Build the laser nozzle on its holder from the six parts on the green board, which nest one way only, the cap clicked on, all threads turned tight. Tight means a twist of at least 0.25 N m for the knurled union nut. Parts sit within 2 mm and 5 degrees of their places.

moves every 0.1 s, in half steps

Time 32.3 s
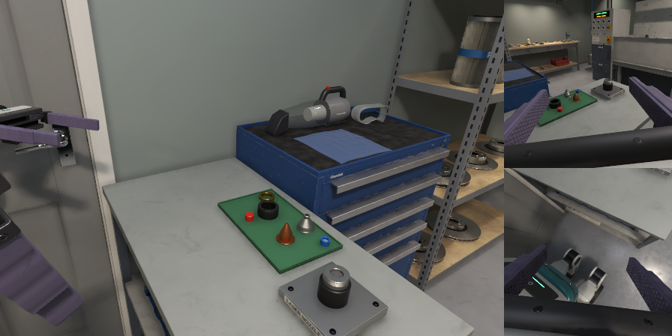C526 R453548305496590542577530444128e446536220 L412563417599507488489489401128e330632422

hold
R500496500 L500496500
R500488500e500488500 L500488500e500488500
R500476500e501476498 L500478500e501478498
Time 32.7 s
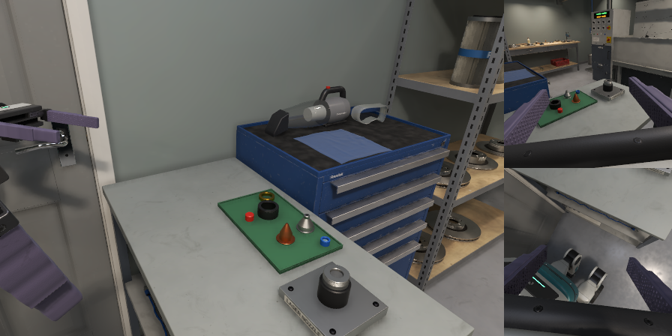C526 R453547305496590542577530444128e446535220 L412562417599507488489489401128e330631422

R500466500e501464498 L500468500e501468498
R500458500e499458502 L500458500e499458502
R500450500e498454506 L500448500e496448507
R500454500e499458504 L500452500e499452504
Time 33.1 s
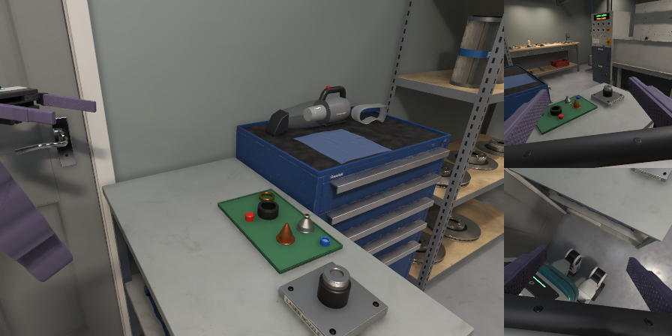C526 R453536305496590542577530444128e445526220 L412551417599507488489489401128e330621423

R500456500e500458503 L500456500e499458502
R500458500e500460500 L500458500e500460500
R500462500e501460498 L500462500e501462498
R500464500e500460497 L500462500e501464498
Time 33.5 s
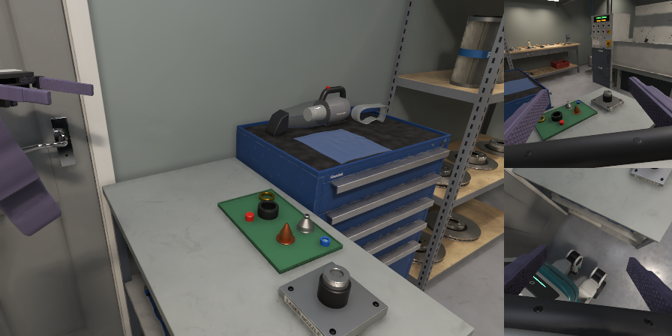C526 R453527305496590542577530444128e446517221 L412542417599507488489489401128e330612423

R500460500e500460500 L500460500e500460500
R500458500e500460500 L500458500e500460500
R500460500e500460500 L500460500e500460500
R500462500e500460500 L500460500e500460500
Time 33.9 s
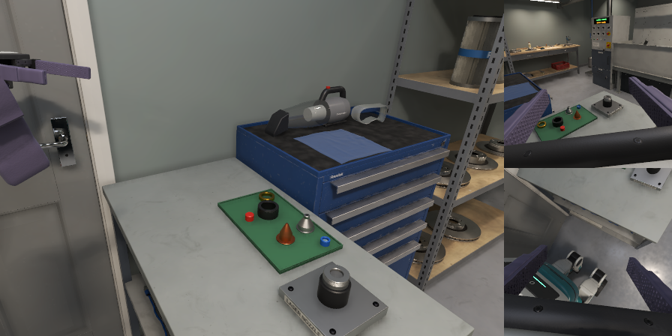C526 R453518305496590542577530444128e445508221 L412533417599507488489489401128e330603423

R500462500e500460500 L500462500e501462498
R500460500e500460500 L500460500e501462498
R500458500e500460500 L500460500e500460500
R500460500e500460500 L500460500e500460500
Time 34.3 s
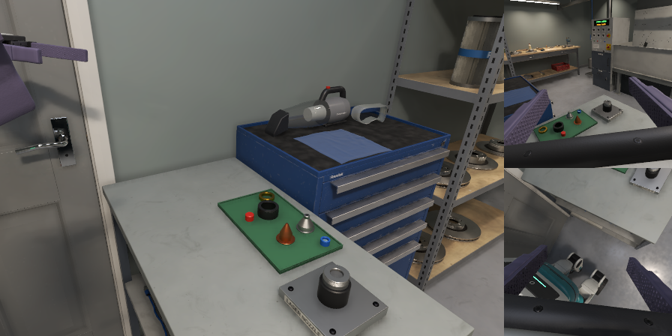C526 R453509305496590542577530444128e445499221 L412524417599507488489489401128e330594423

R500464500e501462498 L500462500e500462497
R500468500e501464496 L500468500e502468494
R500478500e501470493 L500478500e504478493
R500488500e501484496 L500490500e501490496
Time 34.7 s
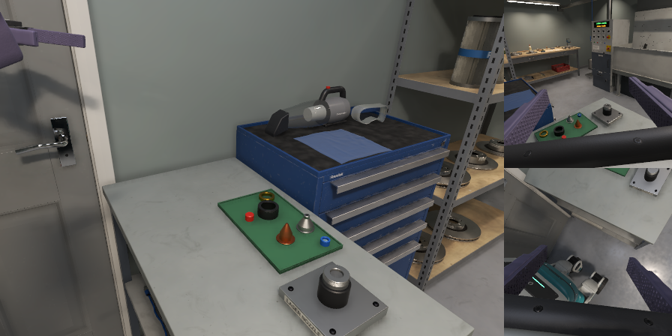C526 R453503305496591542577530444128e446491220 L412518417599507488489489401128e330587422

R500496500
hold
hold
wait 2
B503500494
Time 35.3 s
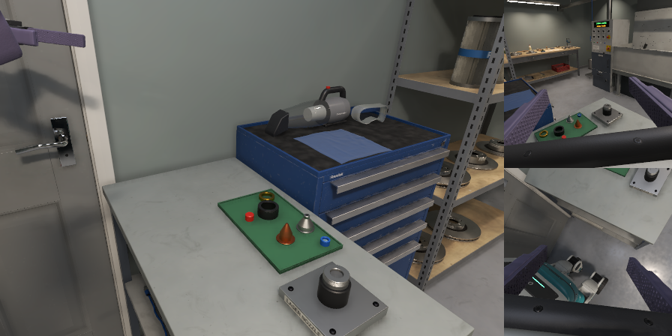C526 R453503305496590542577530444128e446490220 L412518417599507488489489401128e330587422

B511500481
L503500500 B522499465
B530499450
R506502499 L508502499 B536498440
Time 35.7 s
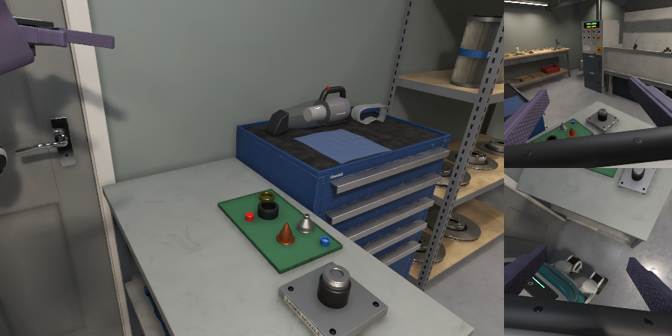C526 R461503299501590543571530436128e445490215 L431518415597507478479489403128e350587428

B539498435
R499500497 L501498498 B540498434
B537498438
B532498447
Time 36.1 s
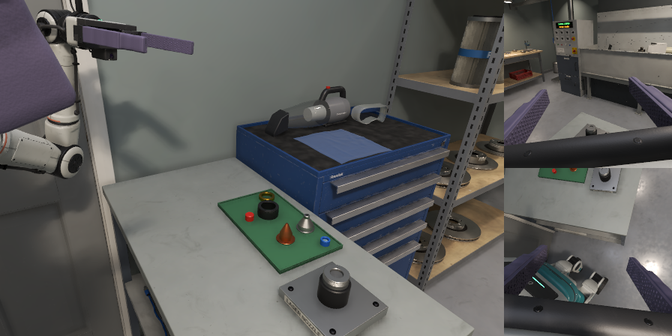C526 R475503285509590542557530423128e443491206 L469518405591507459460489409128e392586434

R498498499 B524498459
B515499474
L495498502
R497498503
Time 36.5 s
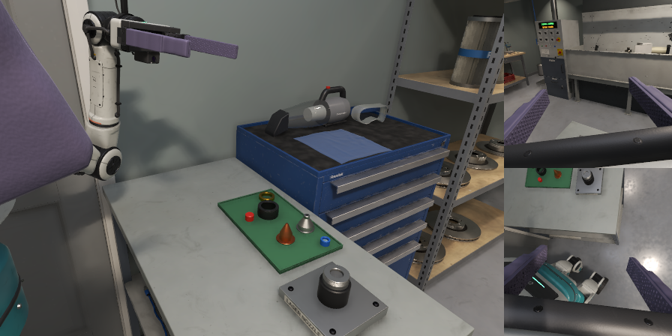C526 R481503278512590541550530419128e441491202 L485518397587507451452489413128e410586434

hold
L498500499
R503502499
hold
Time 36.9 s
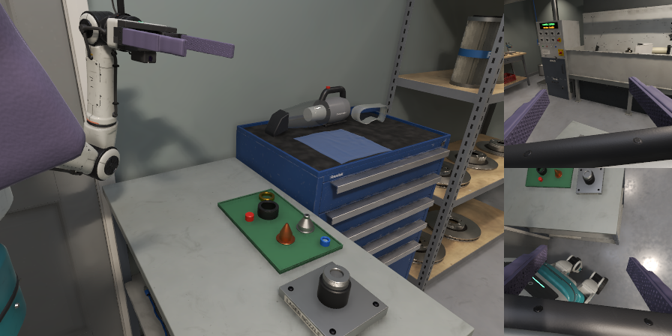C526 R480503279512590541550530419128e441490203 L483518398587507452452489413128e409587434

hold
hold
hold
L522522503501496504460
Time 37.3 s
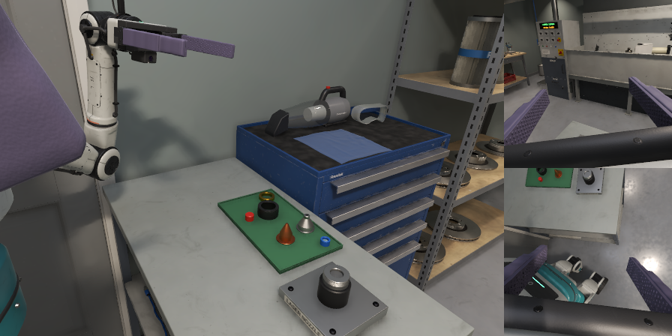C526 R480503279512590541550530419128e441490203 L484518398587507452453489413128e409587434

L544544508503490511460
L563564512503486516460
L573576513505484518500
L575582514504482520500
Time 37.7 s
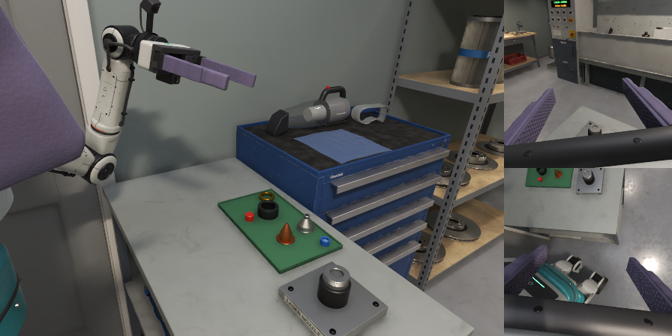C526 R480503279512590541550530419128e441490203 L498533401590520461464486408097e407588433

L574586518506482521469
L573588520506482521500
L572588519505480523500
L569588520505480523500
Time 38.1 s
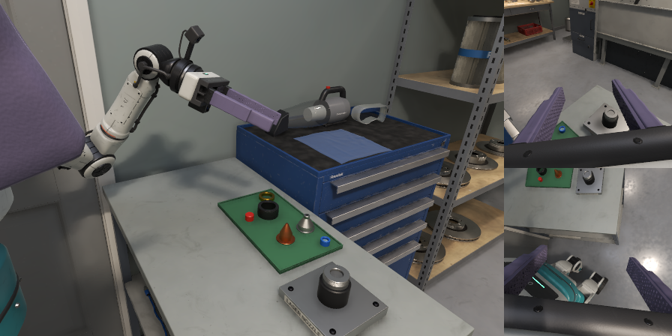C526 R480503279512590541550530419128e441490203 L515553405590537475479485403076e406585435

L567590522505480523500e523482507
L565592521507480523500e535486501
L563592521506478525500e546494496
L558594521506478525500e555500486
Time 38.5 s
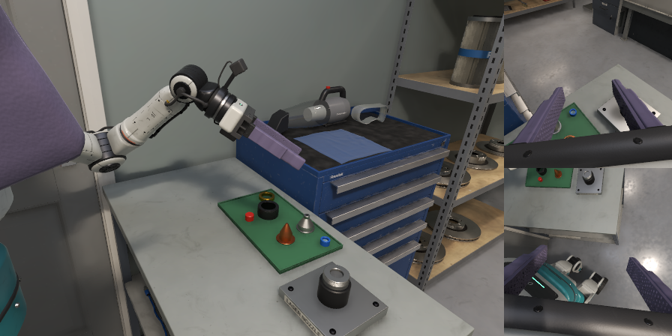C526 R480503279512590541550530419128e441490203 L529574409584554490497487401076e414582435

L556596522506478525500e560508478
L556596522506476527500
L552596521506476527500
L547592517506476527500
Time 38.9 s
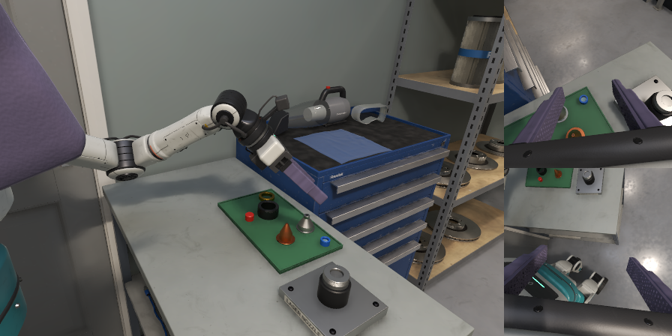C526 R480503279512590541550530419128e441490203 L540595414571570507516493402076e428584429

L541588516506476527500
L532568512506480521500
L520546509506486515500
L509522505503492509500
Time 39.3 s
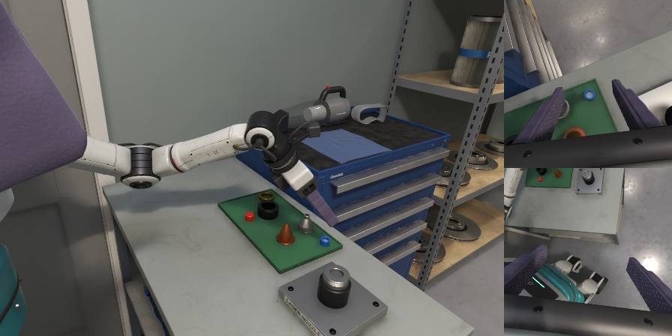C526 R480503279512591541550530419128e441490203 L546609416558580518529500404076e439585421

hold
hold
L500500500
L502506501500500500464
L508526502
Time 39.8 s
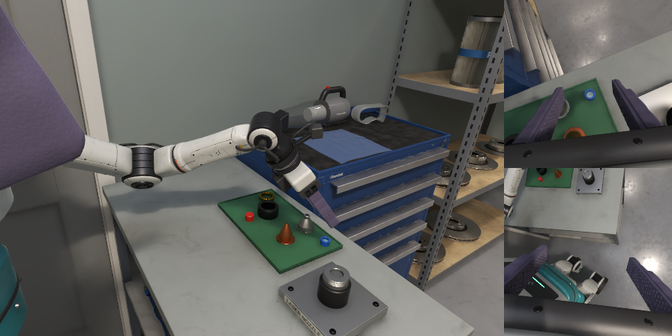C526 R480503279512590541550530419128e441490203 L547609416557580518530500405076e441584421

L515550505
L520568509
L520574509
L513558506
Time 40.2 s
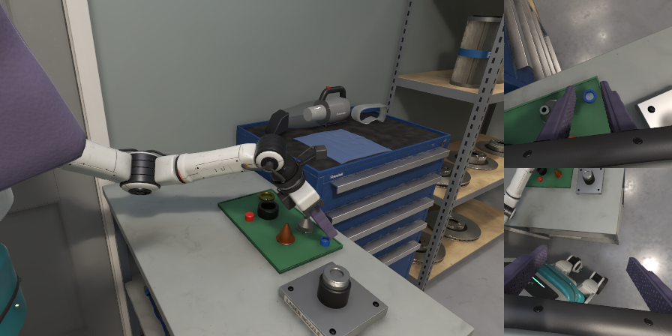C526 R480503279512590541550530419128e441491203 L551623418557580518530500405040e440588418

L506536502
L500518500
hold
L500500500
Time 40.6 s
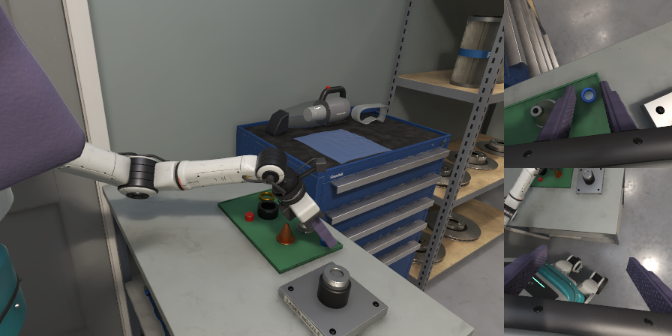C526 R480503279512590541550530419128e441491203 L551628418557580518530500405040e440589417

hold
L500500500500500500476
L500500500
hold
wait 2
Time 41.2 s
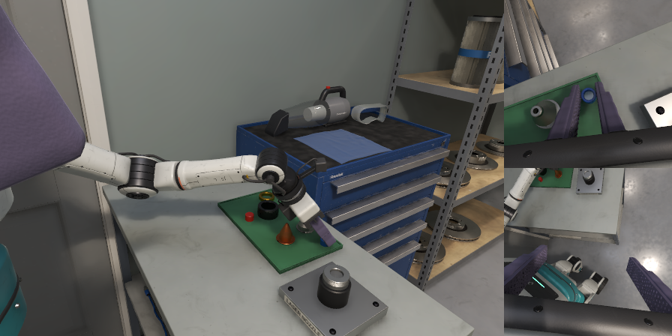C526 R480503279512590541550530419128e441491203 L551628418557580518530500405023e440589417

hold
L500496500
L499474497
L496452492500504500492
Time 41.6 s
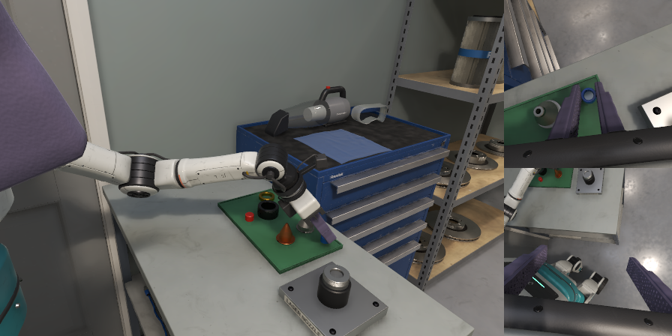C526 R480503279512590541550530419128e441491203 L551626418557580518530500405023e440588418

L486446466500510500500e499496504
L474448439500514500500
L466452424500516500500
L463456419499516502500
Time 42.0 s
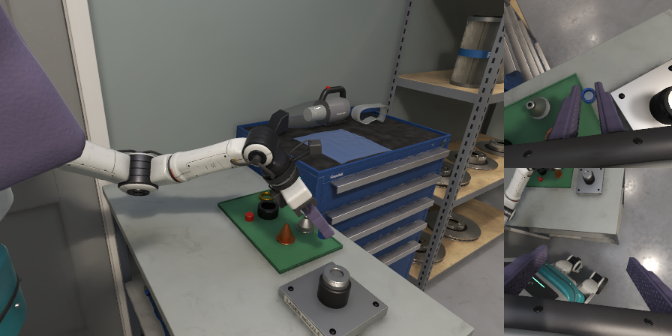C526 R480503279512590541550530419128e441490203 L546614407559579513521500402023e439588419

L467462415499516502500
L470466412499516502500
L474474407499516502500
L479480411500516500500
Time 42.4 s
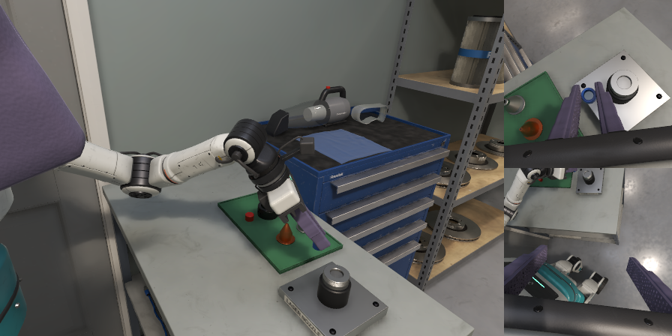C526 R480503279512590541550530419128e441490203 L539606385560580505507501400023e442588416

L486490428500512500500
L491496449497510501500
L496498473
L499500491500502500500
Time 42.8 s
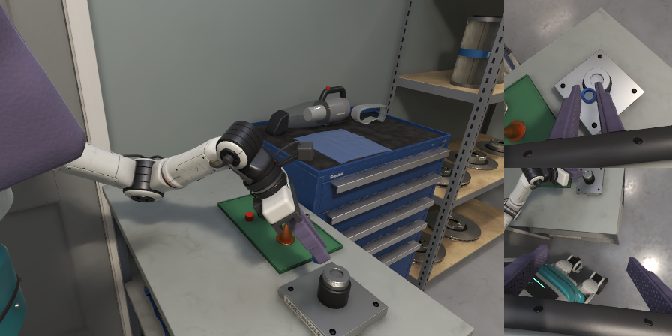C526 R480503279512590541550530419128e441490203 L537605375560580501501500400023e444589413

L500500500
hold
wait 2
L520502492
L537504483
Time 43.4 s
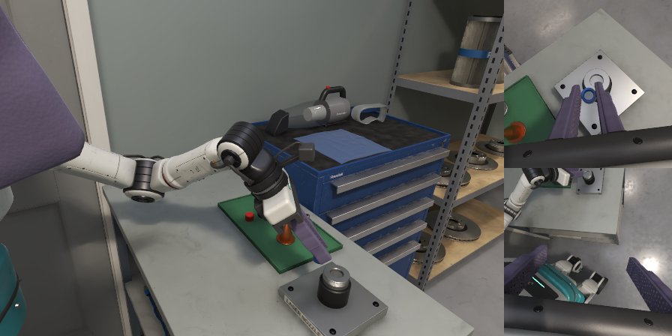C526 R480503279512590541550530419128e441490203 L539605375560580501501500400023e445588412

L540510480
L533516483
L518518491
L505516497
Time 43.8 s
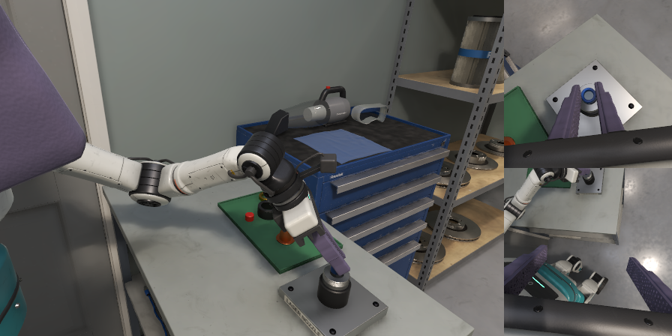C526 R480503279512590541550530419128e441490203 L546608371560580501501501400023e450588408

L500514500
L499512502
L500508500
hold
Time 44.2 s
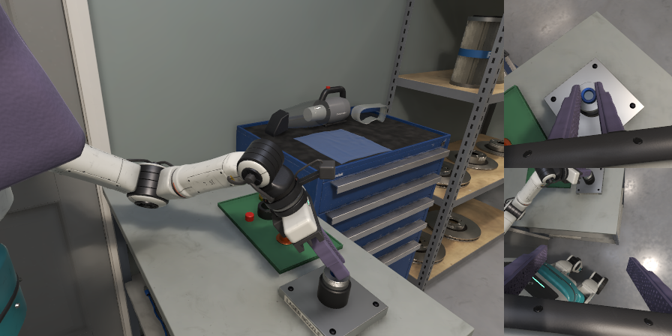C526 R480503279512590541550530419128e441490203 L546610371560580501501501400023e449589408

hold
L500502500500500500517
hold
hold
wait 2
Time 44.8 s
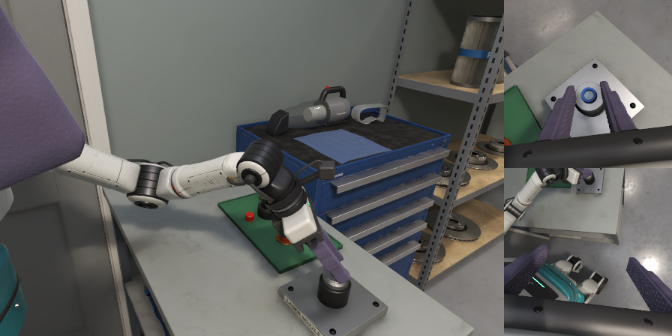C526 R480503279512590541550530419128e441490203 L546611371560580501501501400040e448589408

hold
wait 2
L485476501500498500500
L470456509500496500509
L463468543500490500500
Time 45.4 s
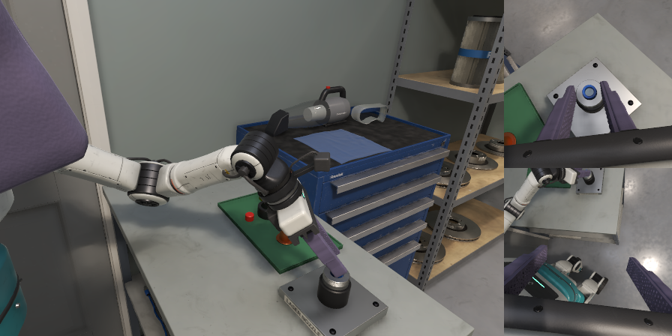C526 R480503279512590541550530419128e441490203 L542606372560580502503501400040e448588409

L461496575499482502500
L465516596499480502500
L467524601499480502500
L469526601499478502500
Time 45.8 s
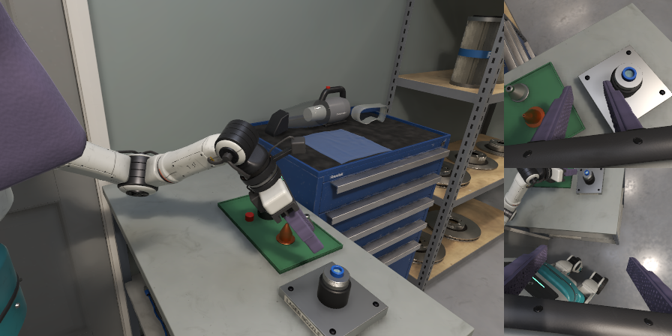C526 R480503279512590541550530419128e441491203 L534607392559580510517500401049e438588420

L469528601499478502500
L470528599499480502500
L471526596499480502500
L475520578502484501500
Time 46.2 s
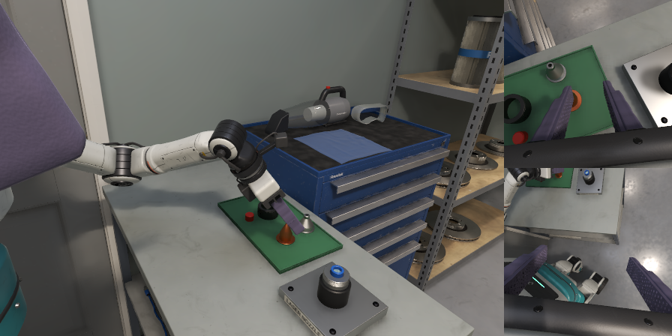C526 R480503279512590541550530419128e441491203 L527613414556581518532499405049e426587428

L482514555502488501500
L491506529
hold
hold
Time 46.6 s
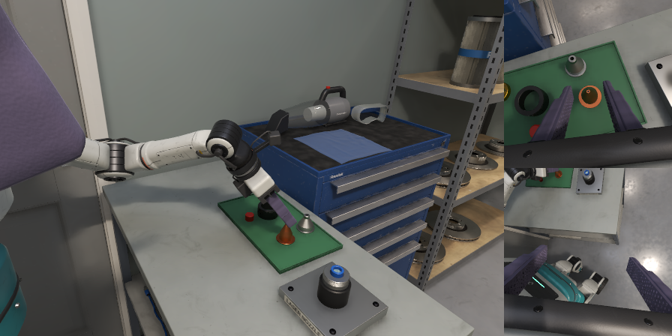C526 R480503279512590541550530419128e441490203 L525615421554581522537500407049e422586431

hold
L508518502
L515536507
L513550506
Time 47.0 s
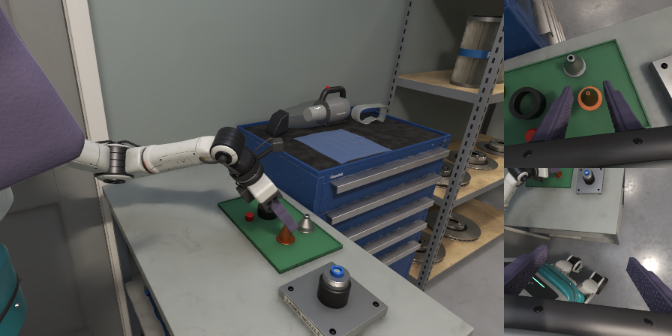C526 R480503279512590541550530419128e441490203 L527620422554581522537500407049e422587430

L507552504
L502542501
L500526500
L500512500
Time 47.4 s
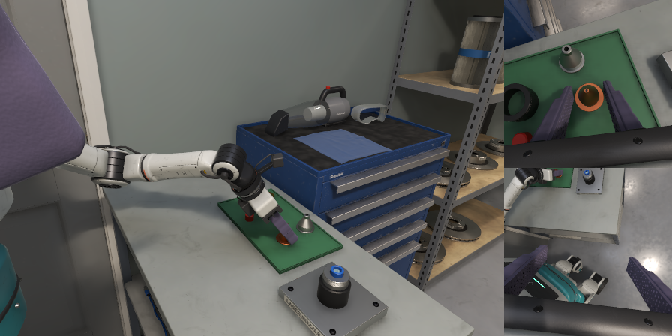C526 R480503279512590541550530419128e441490203 L527628422554581522537500407049e420590428

hold
hold
hold
L500500500500500500475
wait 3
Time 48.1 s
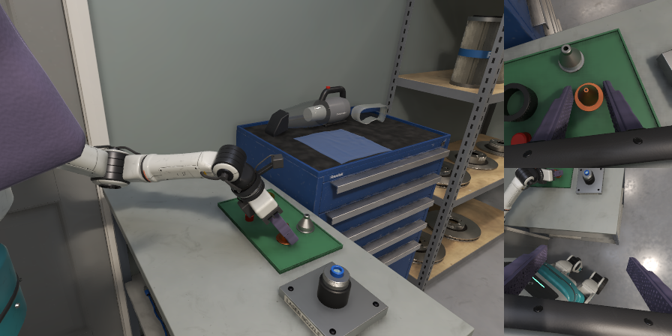C526 R480503279512590541550530419128e441490203 L527629422554581522537500407049e420590428

hold
hold
L501486498
L501462496500502500500
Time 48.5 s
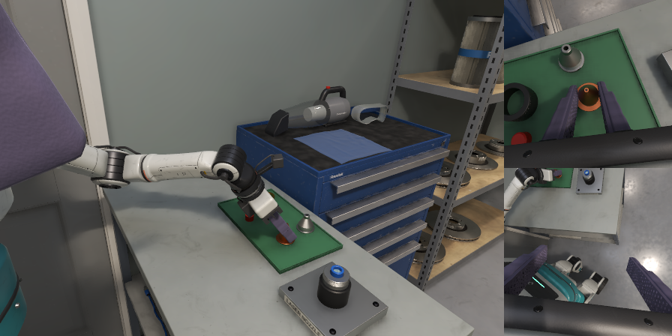C526 R480503279512590541550530419128e441490203 L527628422554581522537500407032e420590428

L506444477500508500490
L509446440500516500500
L516454413500520500500
L518458407500520500500
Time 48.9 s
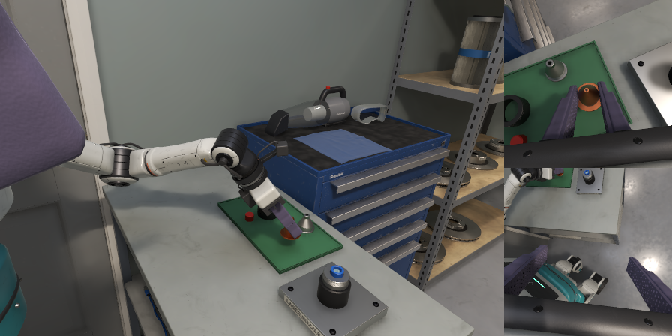C526 R480503279512591541550530419128e441490203 L529617411556581516528500404032e427588427

L517462404498520499500
L517464404498522499500
L517464404500522500500e550502462
L518462405500520500500
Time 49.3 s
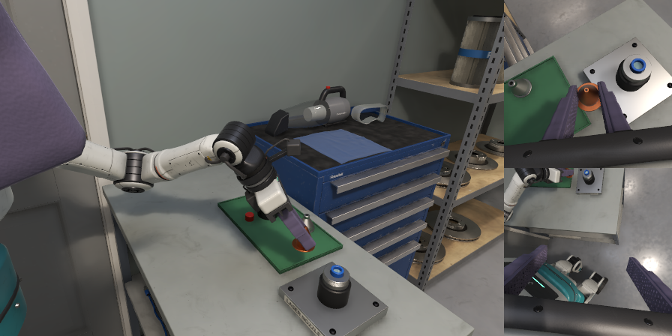C526 R480503279512591541550530419128e441490203 L533609389558581507512500401032e437588420

L514468418501518498500
L509476440499514497500
L505484464498508499500
L503492484
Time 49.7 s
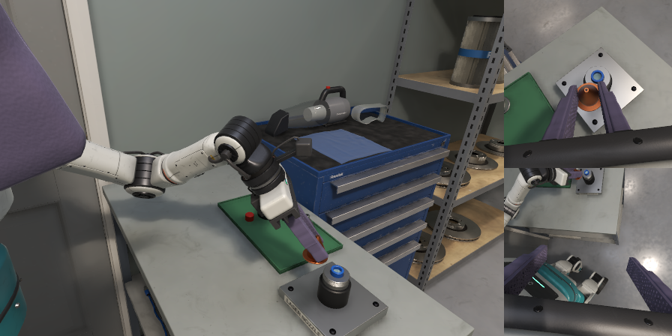C526 R480503279512591541550530419128e441490203 L536603376559581501502500400032e445587414

hold
hold
hold
L521500492
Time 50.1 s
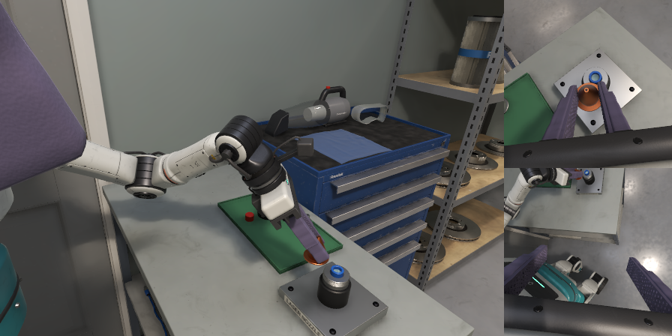C526 R480503279512590541550530419128e441490203 L536603375559581501502500400032e445587414

L540502486
L545508483
L539514483
L522518490
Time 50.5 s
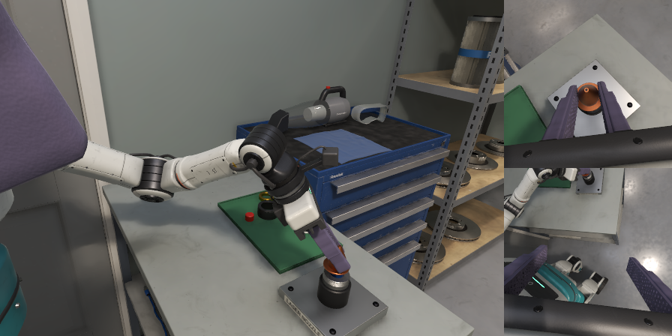C526 R480503279512590541550530419128e441490203 L546606371558581501502500400032e451586409

L507518498
L500518500
L499516502
hold
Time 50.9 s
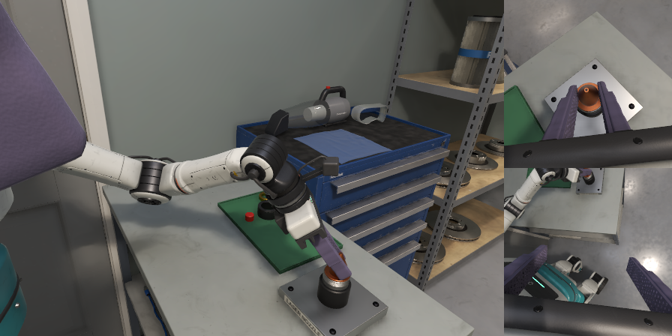C526 R480503279512590541550530419128e441490203 L546609371559581501501500400032e450587408

L498502499
hold
hold
L500502500500500500517
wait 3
